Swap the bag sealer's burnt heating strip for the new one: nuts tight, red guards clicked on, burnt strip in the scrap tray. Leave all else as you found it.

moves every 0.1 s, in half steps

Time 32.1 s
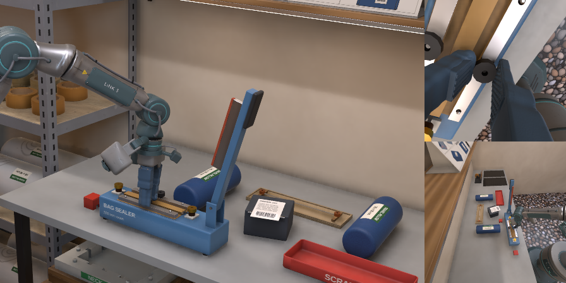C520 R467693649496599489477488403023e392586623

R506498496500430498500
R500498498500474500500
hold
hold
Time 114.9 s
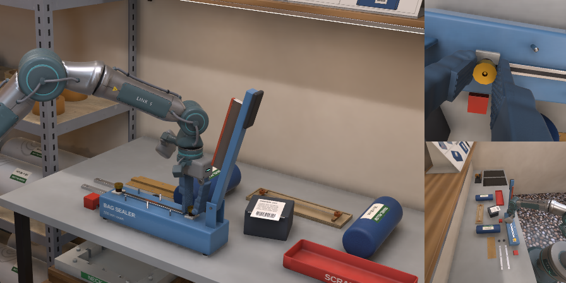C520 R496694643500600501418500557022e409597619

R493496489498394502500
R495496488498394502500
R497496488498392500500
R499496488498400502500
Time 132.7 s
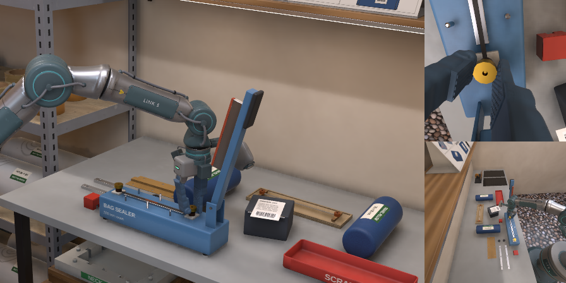C520 R501694643500600500579500562022e413601620

R491498507500396500500
R490498505500392500500
R488498505500392500500
R486498503500394500500
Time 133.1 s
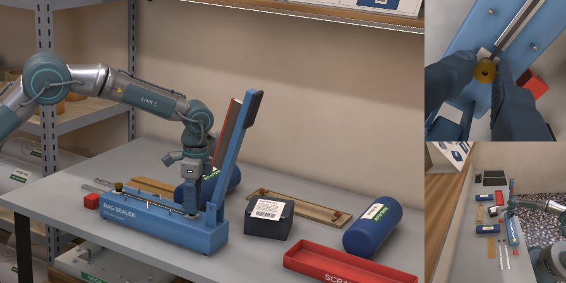C520 R499694644500600500512500599022e412600620

R486498499500394500500
R486496497500392502500
R486498495500392502500
R486498493500394500500
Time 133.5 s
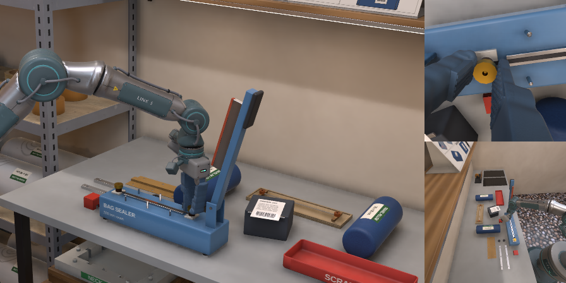C520 R497694644500600501438500579022e410598620

R489498491498392502500
R489496489498394502500
R491498487498394502500
R493498487498394502500
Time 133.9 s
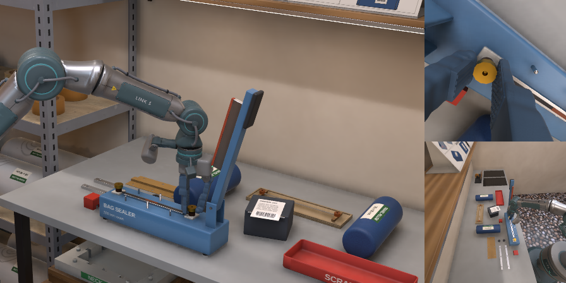C520 R495693642500600501401500512022e409597619

R497498486498392500500
R497496488498400502500
R499496490498436500500
hold
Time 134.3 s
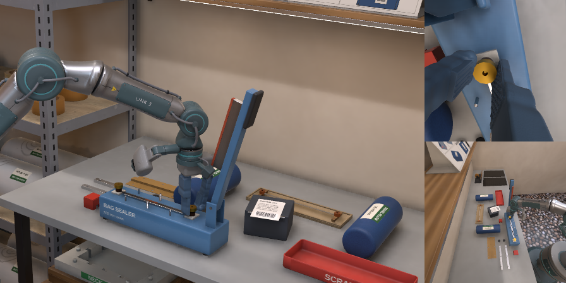C520 R496693641499600501410500456022e409597618

hold
hold
R496496498498500500510
hold
hold
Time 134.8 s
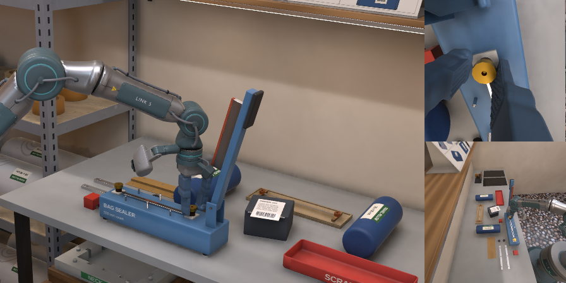C520 R495693640499600500411499455032e409597618

R498496498
hold
hold
R496498502500526500500
R491498507500572500500
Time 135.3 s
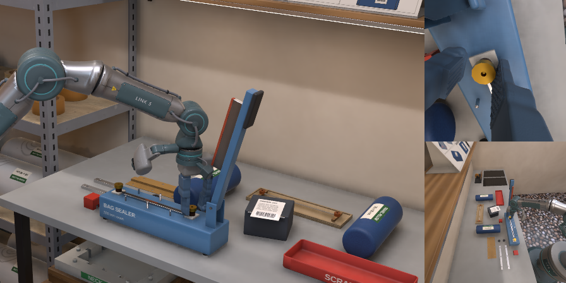C520 R495694641499600500405499468032e409597618

R491498511500606500500
R495496514500616500500
R501496512500616500500
R505496512500616500500
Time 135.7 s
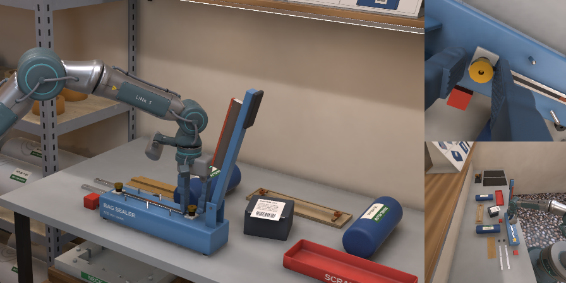C520 R495693644499600500413499549032e409597620

R507498511500618498500
R509498509500618498500
R512496505500616498500
R512496501502616498500
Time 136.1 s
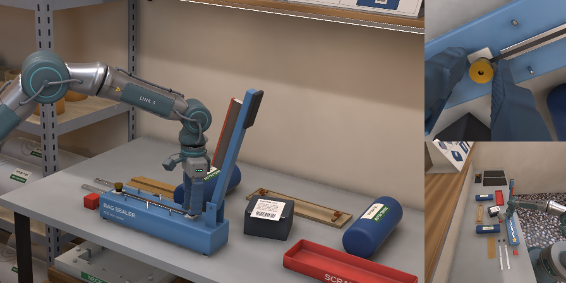C520 R498693645499600500480500598032e411599621

R512496499500616498500
R512498495500616500500
R513498493500616500500
R511498489500616498500
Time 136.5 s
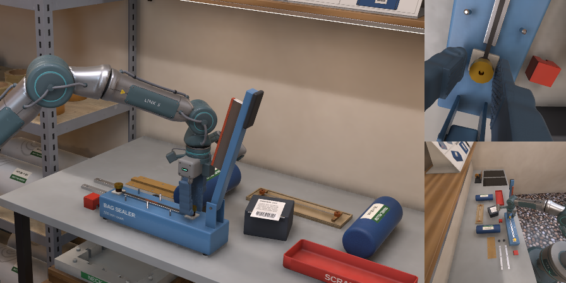C520 R501694644498600500561501579032e413601621

R507496490500600498500
R499496490500570498500
R497496492500540500468
R496496496
